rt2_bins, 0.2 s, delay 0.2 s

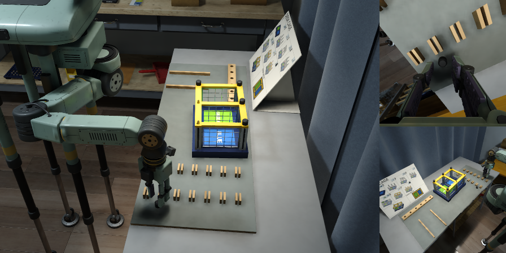R 475 -399 878, 0 0 -100, 87 -50 0, 35. Base. Camera 636 -1171 1767, -6 78 -62, 100 8 0

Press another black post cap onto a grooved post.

0 128 128 125 128 128 128 180 128 128 128
